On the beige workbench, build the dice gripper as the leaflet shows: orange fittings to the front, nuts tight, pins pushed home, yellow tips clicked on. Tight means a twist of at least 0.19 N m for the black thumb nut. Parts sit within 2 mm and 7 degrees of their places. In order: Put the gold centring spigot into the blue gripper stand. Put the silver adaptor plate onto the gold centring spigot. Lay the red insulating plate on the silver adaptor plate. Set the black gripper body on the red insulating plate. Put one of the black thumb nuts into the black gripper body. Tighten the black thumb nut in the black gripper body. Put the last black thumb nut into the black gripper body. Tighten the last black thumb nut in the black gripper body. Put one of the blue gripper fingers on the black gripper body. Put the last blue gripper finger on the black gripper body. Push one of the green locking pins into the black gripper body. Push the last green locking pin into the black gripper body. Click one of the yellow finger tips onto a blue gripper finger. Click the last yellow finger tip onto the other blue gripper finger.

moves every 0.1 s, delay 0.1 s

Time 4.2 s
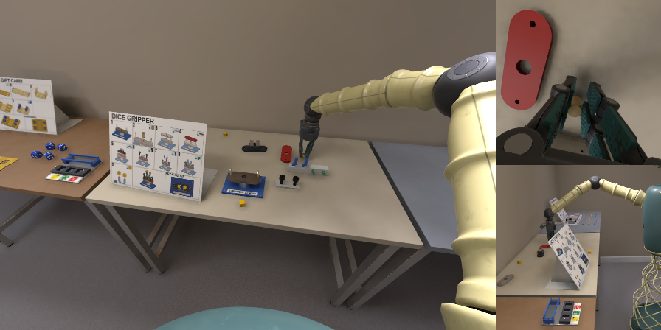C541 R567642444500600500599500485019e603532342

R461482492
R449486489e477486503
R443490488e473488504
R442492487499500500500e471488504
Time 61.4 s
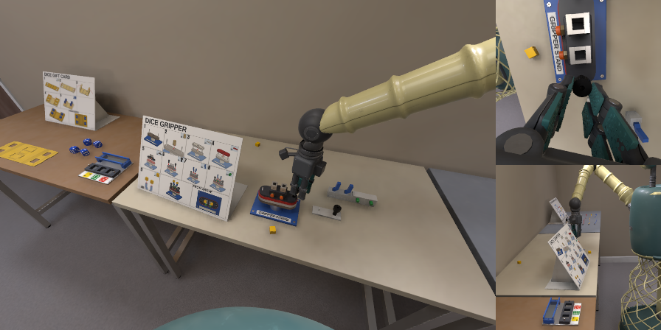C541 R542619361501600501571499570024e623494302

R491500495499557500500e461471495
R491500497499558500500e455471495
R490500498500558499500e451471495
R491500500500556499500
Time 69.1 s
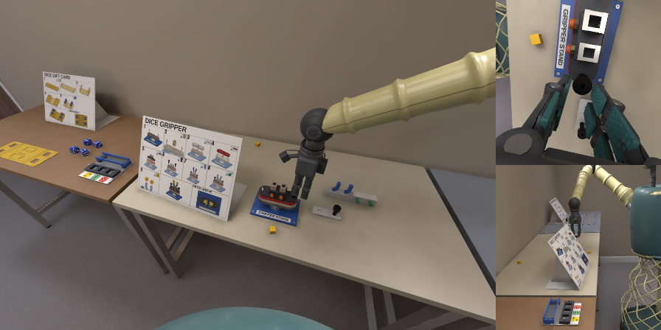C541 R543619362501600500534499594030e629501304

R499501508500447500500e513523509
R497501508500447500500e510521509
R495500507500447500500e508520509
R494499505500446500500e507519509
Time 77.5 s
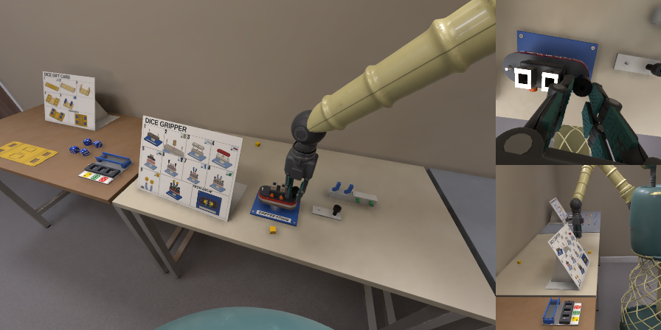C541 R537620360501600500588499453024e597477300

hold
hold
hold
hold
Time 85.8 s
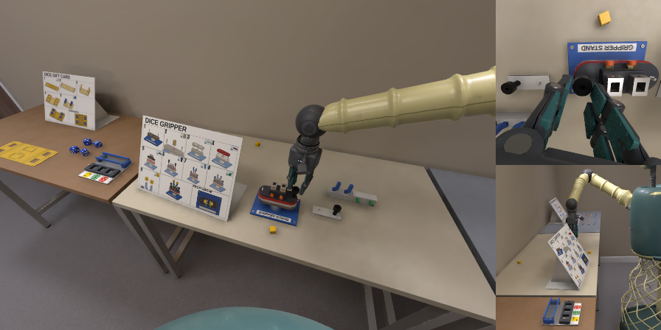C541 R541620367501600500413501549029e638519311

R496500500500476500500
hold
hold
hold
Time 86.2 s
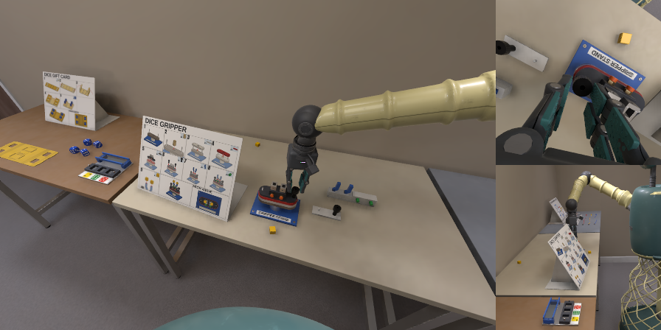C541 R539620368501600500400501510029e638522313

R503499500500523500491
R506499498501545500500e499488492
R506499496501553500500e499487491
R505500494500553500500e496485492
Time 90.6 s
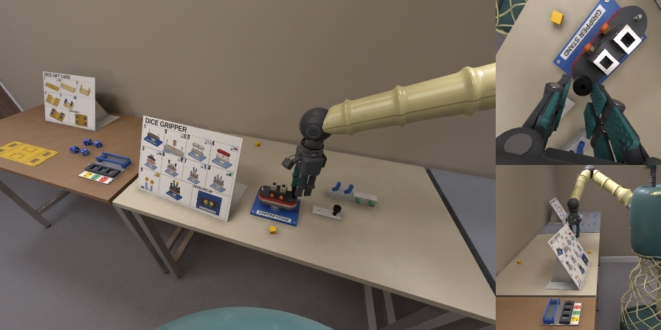C541 R543620365500600500470500595030e637513308

R494500506500447500500e505518509
R492500505500447500500e504517509
R492500504500447500500e503516509
R493500502500452500500e503513507
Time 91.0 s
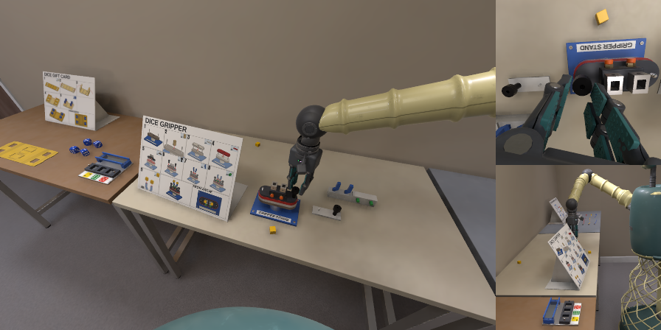C541 R541620367501600500415501553030e638519311

R495500501500471501500
hold
R500500500500499500500
hold
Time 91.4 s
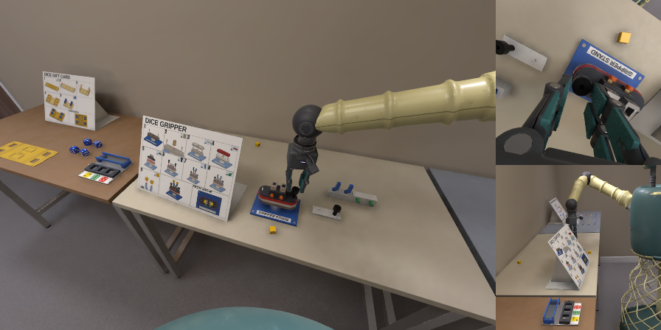C541 R539620368500600500401500510030e639523313

R500500500500505500488
R503499499500525500500
R506499498500544500500e498487493
R506499496501552500500e498486492
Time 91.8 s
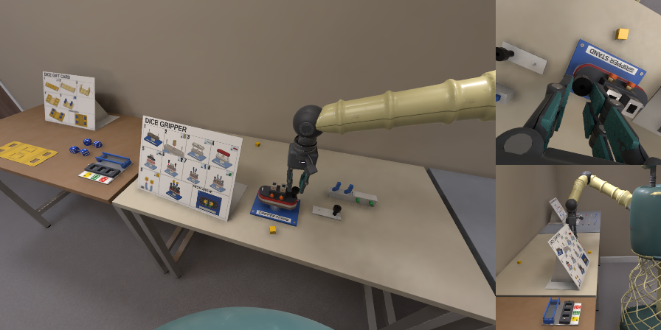C541 R540620367501600500403501526024e638521312

R505499495500553499500e496484492
R504499494500553499500e494482492
R503499493500552500500e493481491
R501499493500551500500e491480492
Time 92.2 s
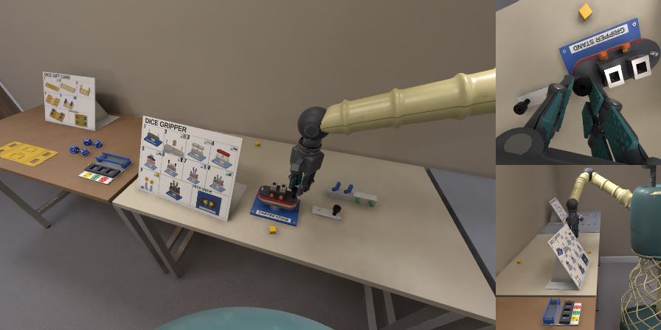C541 R543620366501600501451500587024e637515308

R500499493499551500500e488480494
R498499493499551499500e486479495
R496499493500552499500e483477495
R495499494500553500500e480475494
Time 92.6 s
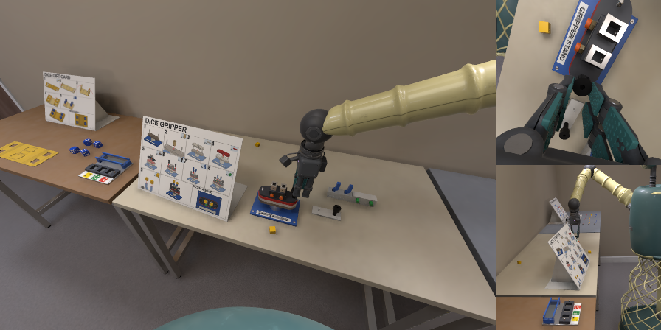C541 R543621362501600500526499597024e632506305

R494499495500553500500e477474495
R493499496500553500500e473473496
R492499497500554500500e469471495
R492499499500555500500e464471495
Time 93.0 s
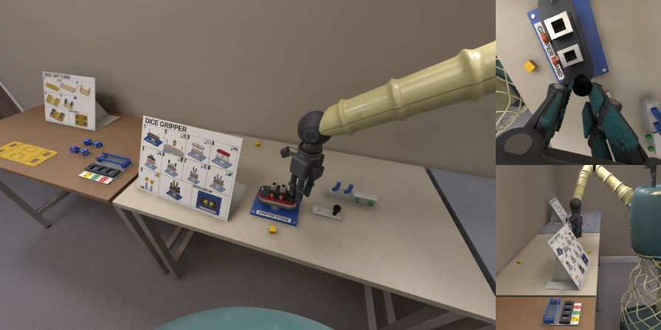C541 R541621360501600500587499549024e622495303

R493499500500546499500e467475496
R495498501500532499500e476483497
R497499501501523500500e482487498
R497499501501520500500
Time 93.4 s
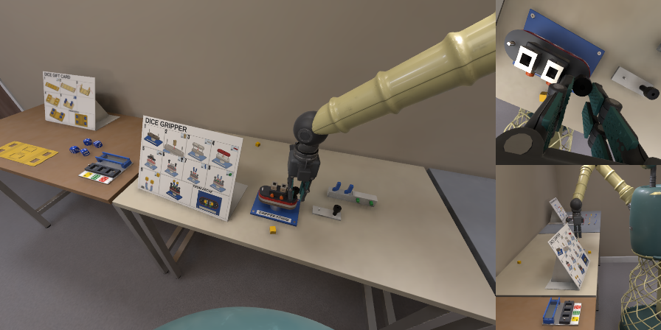C541 R539620359501600500599499484024e610485302

R497499502500519499500
R497499502500519499500e484491497
R498499502501514500500
R500499501501506500500
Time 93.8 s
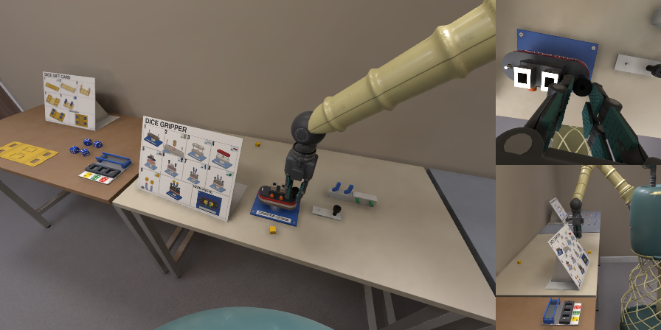C541 R537620360501600500589499455024e602481301

hold
hold
R500500500500500500500
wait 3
R500500500500500500510
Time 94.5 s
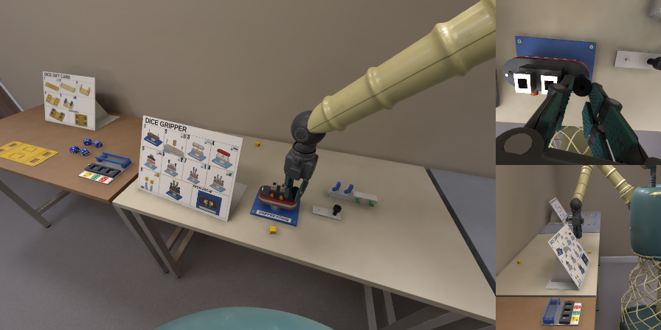C541 R537620360500600500586500450024e601480301

R500500500500500500505
hold
hold
R500500500500497500500
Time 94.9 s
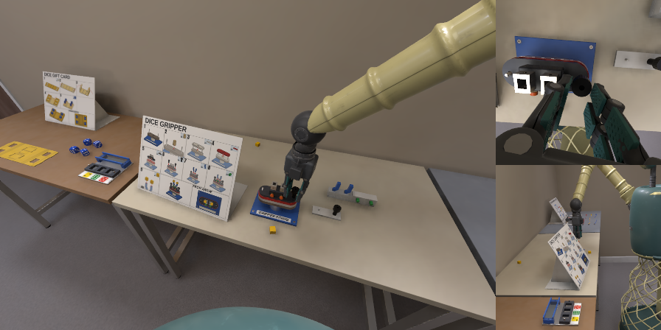C541 R537620360500600500586500450029e601480301

R503499499500477500500
R507498498500454500500e537522502
R510499498500445500500e545529503
R509501500500444500500e542531505
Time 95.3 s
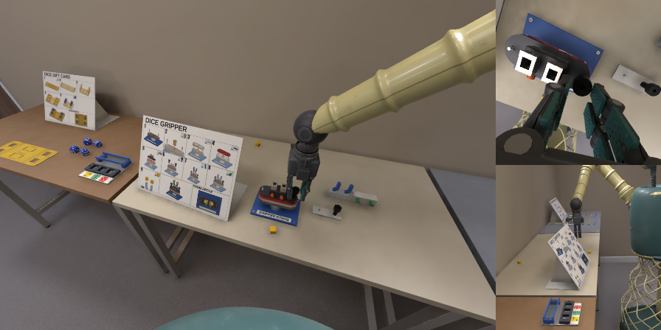C541 R539620359501600500600499493029e609484301

R507501502500445500500e537530505
R506500504500446500500e532529504
R506500505500447500500e527527504
R505500505500447500500e523526505
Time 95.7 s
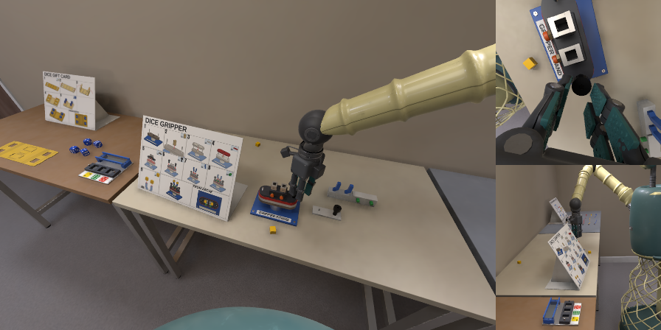C541 R542620360501600500572499569029e626497303

R503500506500447500500e519524505
R501500507500448500500e515523506
R500500508499449500500e512522508
R498500508499449500500e510520508
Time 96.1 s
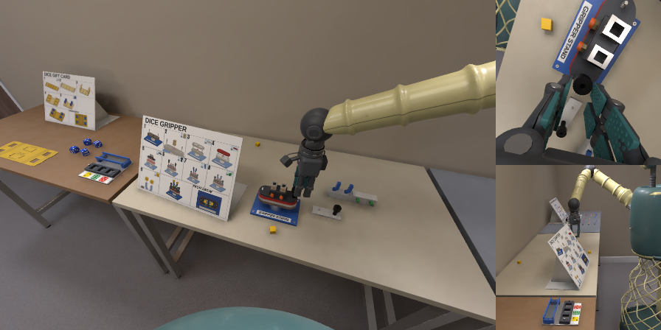C541 R544620363501600500501500600029e634508305

R497501507500449500500e508518508
R496500506500449500500e506517508
R494500506500447501500e505517508
R493501505500447501500e504517508
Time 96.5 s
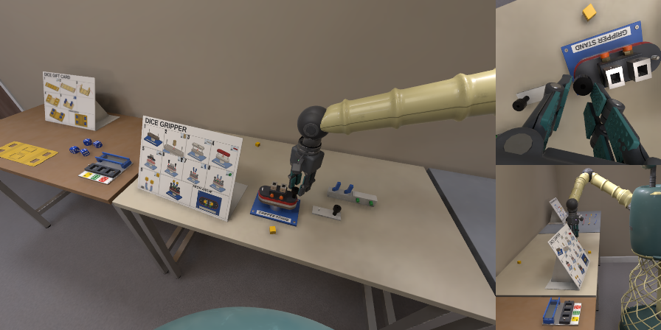C541 R542620366501600500431501572029e638517309

R492500504500447500500e503515509
R493500502500457500500e501512507
R496500500500478500500
R499500500500494500500
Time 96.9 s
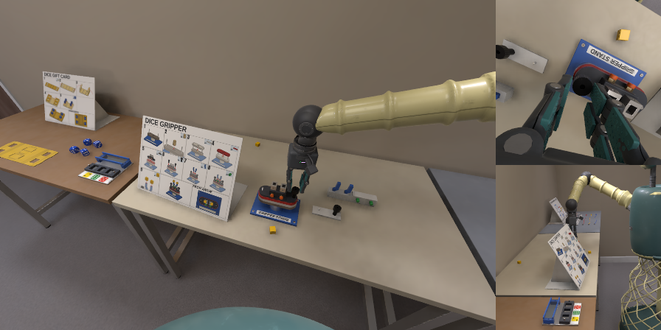C541 R539620368501600500401501512029e639523313

R500499500
hold
R501500499500511500489
R504500498500531500500e500492495
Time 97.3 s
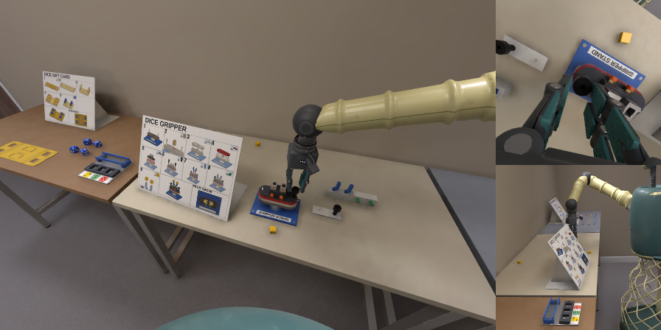C541 R540620368501600500401501512029e639523313

R506499497500547500500e499488493
R506499496500553500500e498485492
R505499495500553499500e495483492
R504499494500552499494e494482492
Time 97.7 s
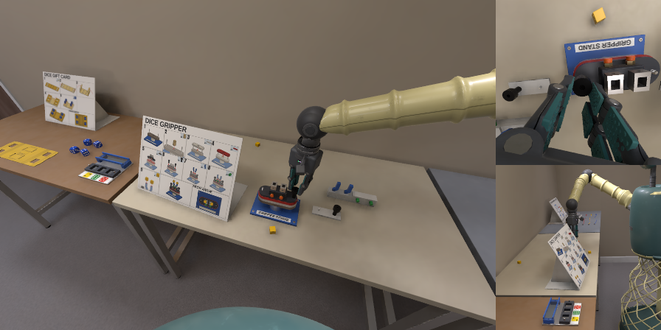C541 R542621366500600500431500573024e638519310

R503499493500552499500e492481492
R501499493500552499500e490480493
R500499493500551500500e488479493
R499499494499545500500e488480495
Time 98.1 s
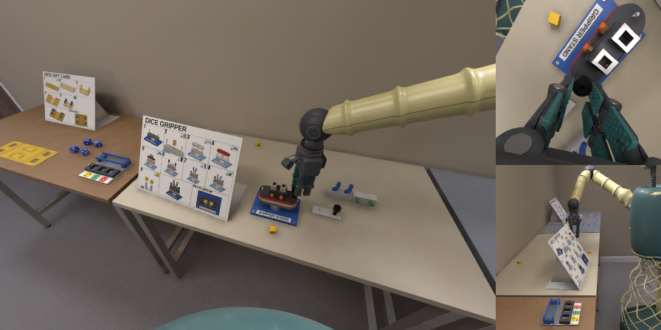C541 R543620363501600501503499600024e635511307

R499500501500494500500e502503501
hold
hold
hold
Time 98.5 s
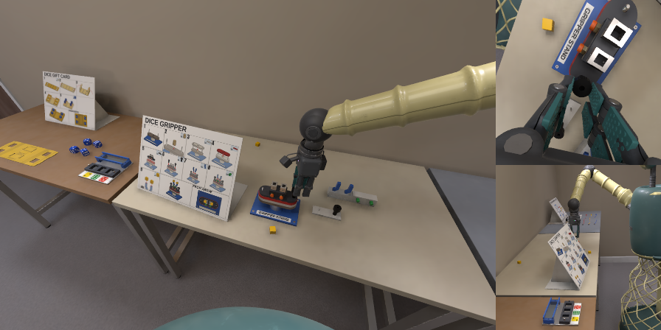C541 R543620363500600500507500600024e634509306

hold
R500500500500499500510
R500500500500499500506
R500500500
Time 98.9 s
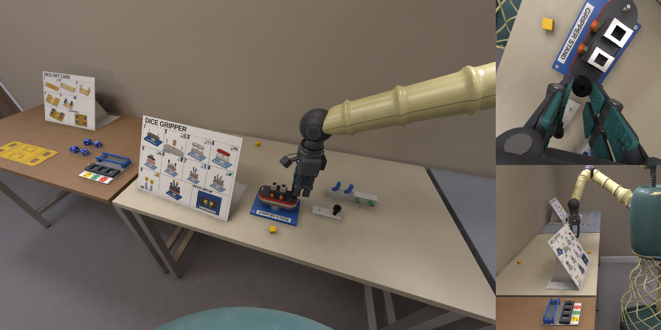C541 R543620363500600500507500600032e634509306

hold
hold
R500499500
R499498500500501499500
R493499501
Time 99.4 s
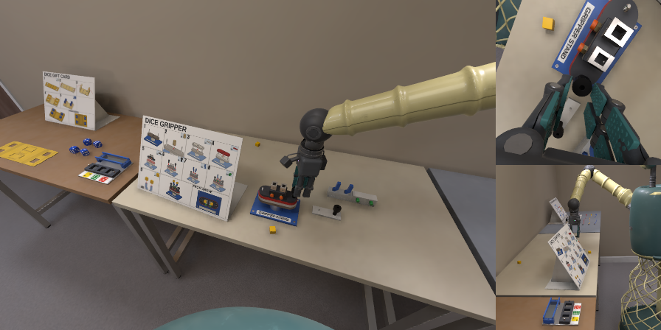C541 R543620363501600501507499600030e635509306

R486500501
R488500501
hold
hold
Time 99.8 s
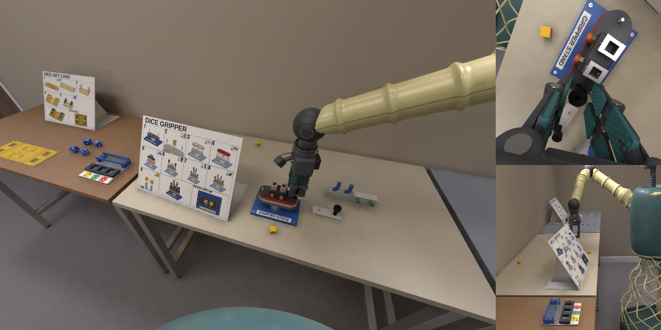C541 R539620364502600500507499600030e631507308

R500500500
R499500500500500500484
hold
R500499500500501501500
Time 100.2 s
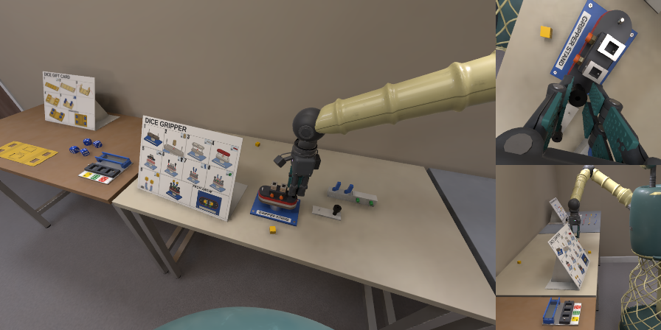C541 R539620363501600500507500600022e631507309

R500499501500506501500
R500499501500512500500
R500499501500515500500e496495499
R500499501500516500500
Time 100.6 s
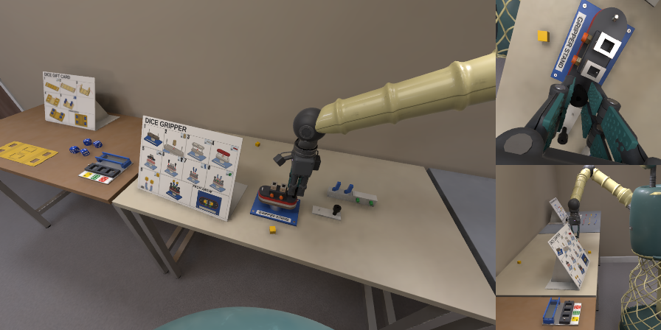C541 R539620364500600500518500598021e630506308

R500499501500516500500e495494499
R500499501500516499500
R500499501500516499500
R500499501501516500500e495495498
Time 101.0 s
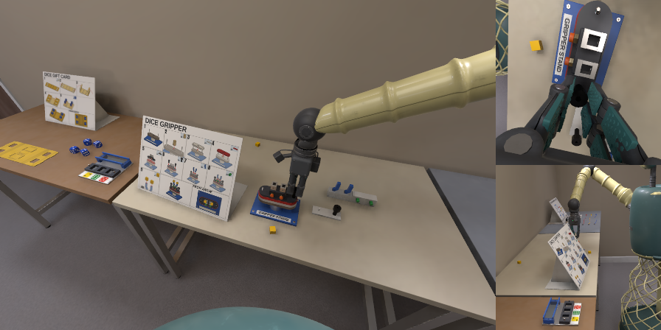C541 R539620364501600500540500592021e628504308

R500499501501511500500
hold
hold
R499500500500500500500
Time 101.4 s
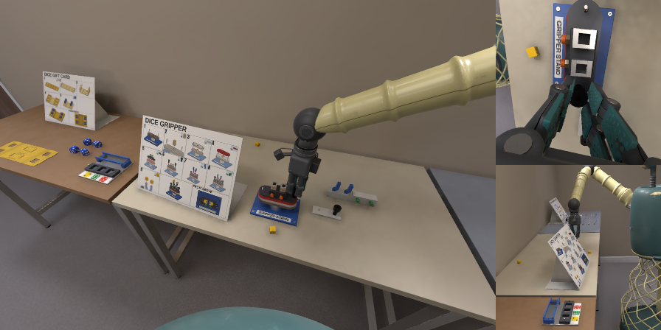C541 R539620364500600500550500587021e627503307

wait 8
R499500500500500500510
hold
hold
hold
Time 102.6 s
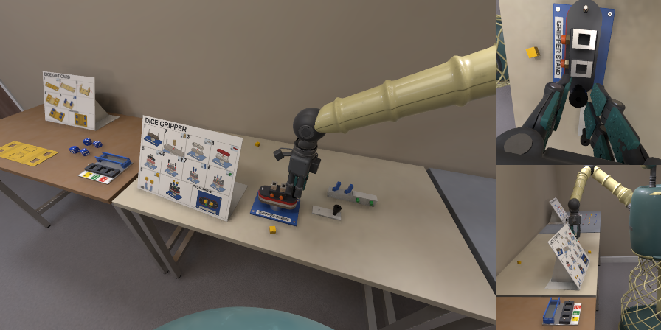C541 R539620363500600500550500587031e627502307

R500495500500501500500
R500488500
R503481500500499500500
R509478498500496500500
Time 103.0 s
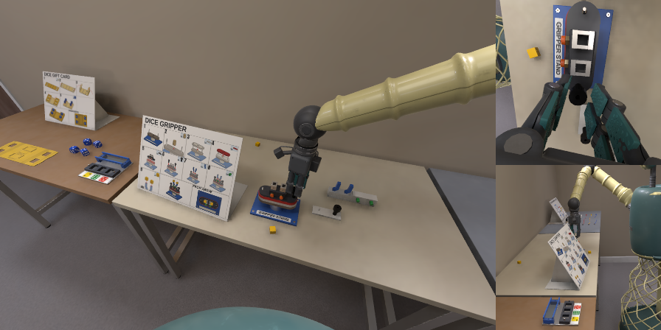C541 R539618363500600500551500586031e627501306

R521485496500487500500e524507482
R535498494500475500500e538521480
R545512493500465500500e546532478
R550521491500458500500e547538476
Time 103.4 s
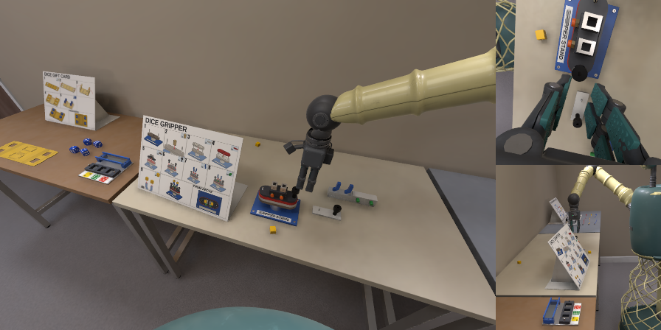C541 R548612362500600501532499595031e638505298

R548528491500456500500e544540476
R543533491500457500500e537540480
R534535493500467499500e526533487
R520531496500483499500e513521496
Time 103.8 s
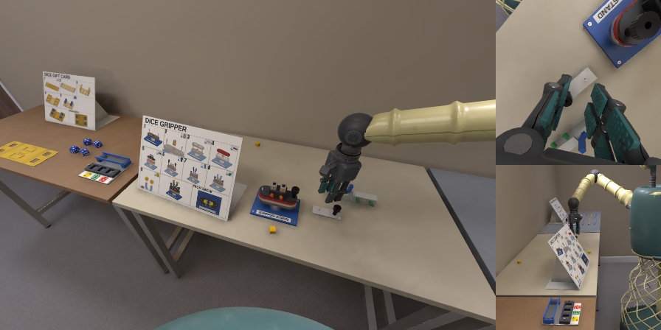C541 R569623359499600500469499595031e657522288

R508521498500494499500
R502509499
R500501500500500500500
hold
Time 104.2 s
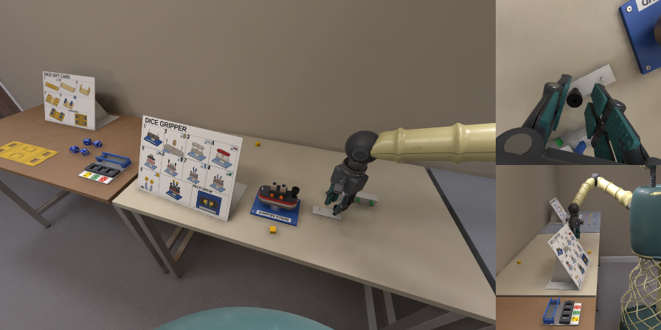C541 R575633357500600500454500589031e661528287

hold
R499500500500500500509
hold
hold
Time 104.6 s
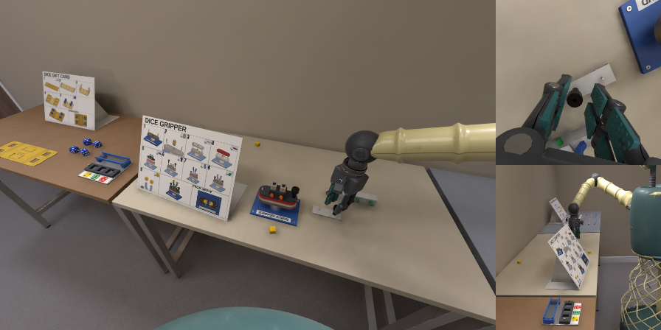C541 R575633357500600500454500589033e661528287

hold
R499502500
R499507499
R499512499
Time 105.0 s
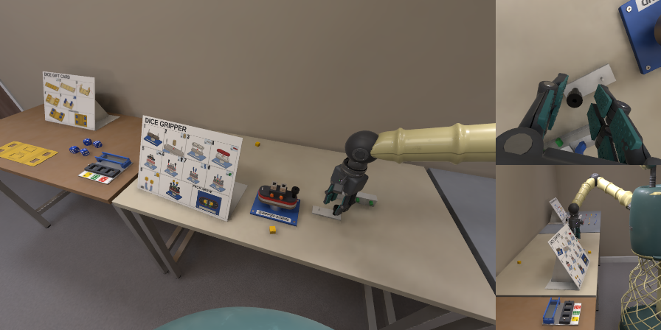C541 R575633357500600500454500589040e660528287

R499513499
R500510499
hold
hold
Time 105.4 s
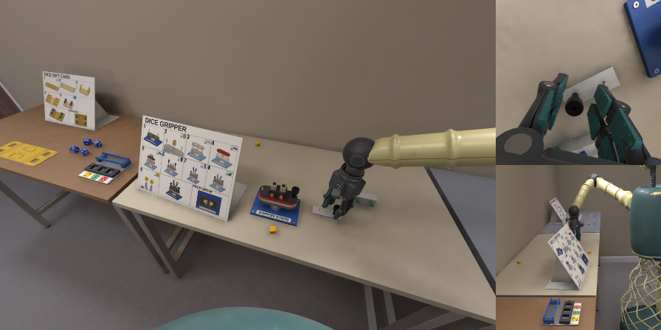C541 R575638357500600500454500589040e660529289

R499499500
hold
R499500500500500500476
hold
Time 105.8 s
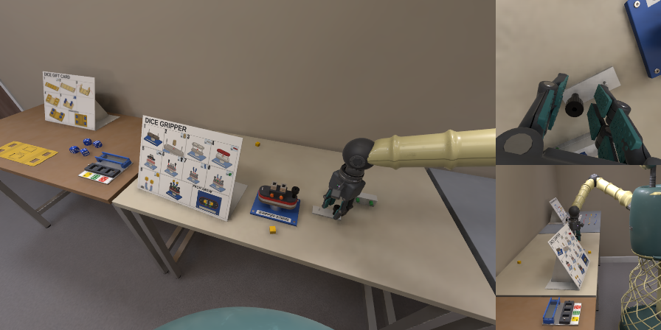C541 R575638357500600500454500589040e660529289

hold
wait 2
R500500500500500499492
hold
R499499500500500500500
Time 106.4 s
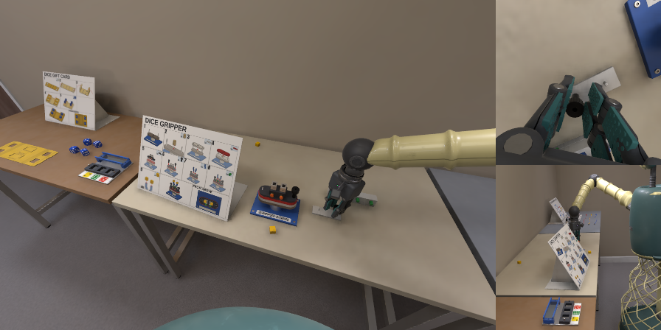C541 R574639357500600500454500589024e660529290

hold
R500495500
R500486500e502498494
R498476501500499500500e501494492
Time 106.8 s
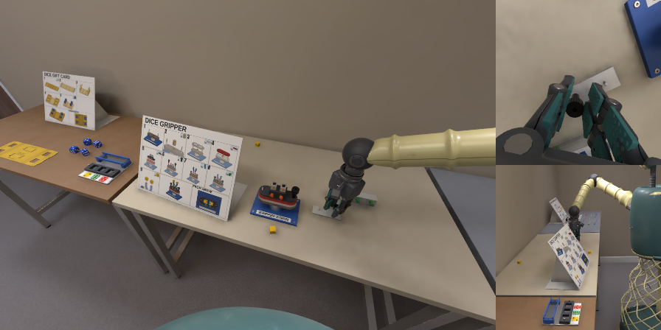C541 R574638357500600500454500589024e660529289

R495468503500498500500e498489494
R487465509500494500500e491485502
R477467516500489500500e483483514
R466470523499483500500e474483527
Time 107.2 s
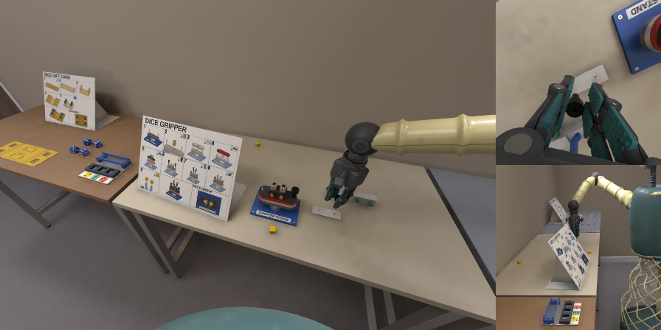C541 R572625359500600500450499587024e659525287

R457475529499477500500e467485537
R450480529500474500500e463487540
R446482523500474500500e462489539
R444483513500474501500e464491534
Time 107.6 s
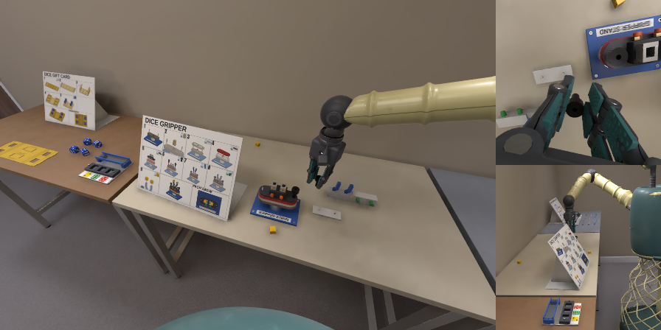C541 R554614370501600499425501566024e645517301

R442483503501473501500e465491529
R443486495501474501500e466492526
R446490489500477501500e468495524
R453500488500481501500
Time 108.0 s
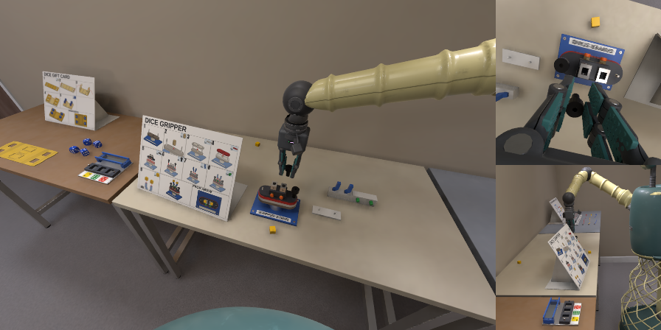C541 R529607372501600499405501532024e628513315

R464513489500487501500
R477522493500492501500
R488526496
R496522498500499500500e496511510
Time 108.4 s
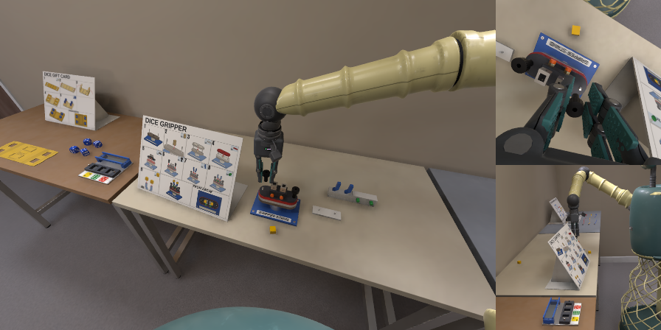C541 R513611368501600499401501511024e617513324

Re500507505
hold
R500500499
hold
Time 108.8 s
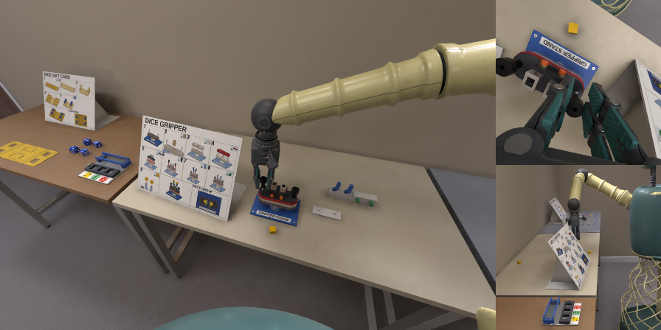C541 R512616368501600499400501510024e616516327

hold
hold
R499500500
R499501500501500501500
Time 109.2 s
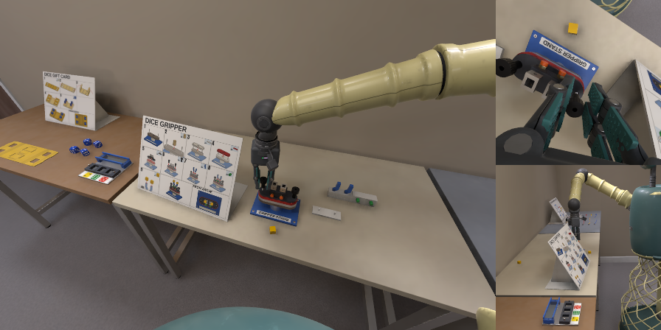C541 R512617368501600499401501510024e616516327

hold
R500502500
R500503500
R499505500
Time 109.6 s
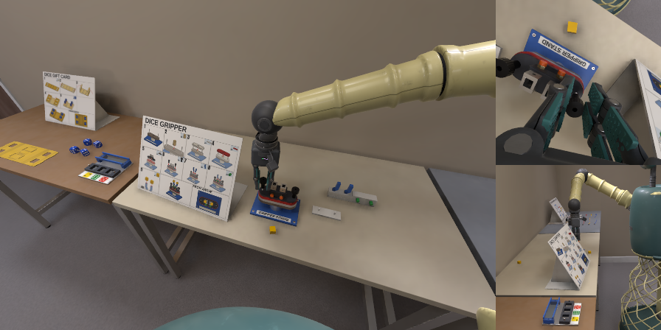C541 R512618368500600500400500510024e616516327

R500505500
R500505500
R500504500
hold
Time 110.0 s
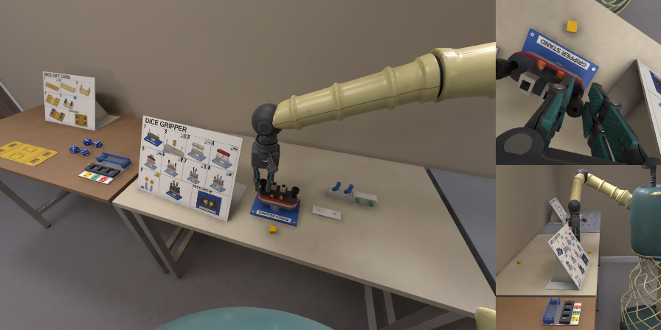C541 R512619368500600500401500510024e616517327

hold
R497503501499521500506
R494503502499543500500e484485499
R492503504500552499500e481482499
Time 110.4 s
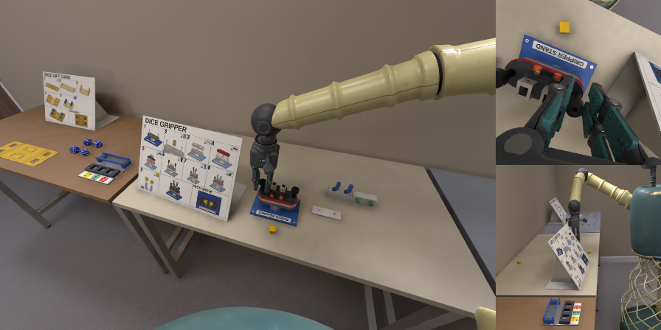C541 R511619368500600500405500531024e615515327

R493503505500553500500e479480497
R494502506500554500500e478478496
R496502507500555500500e477477495
R497502508501557500500e475475493
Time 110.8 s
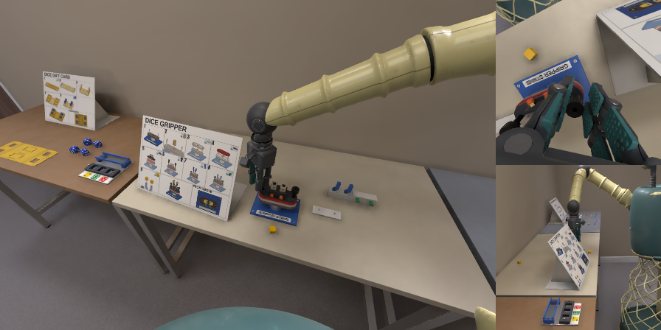C541 R508619370500600500456500590024e606506326

R499502508501558499500e473475492
R501501508501559499500e471474490
R503501508500559500500
R504501507501559500500
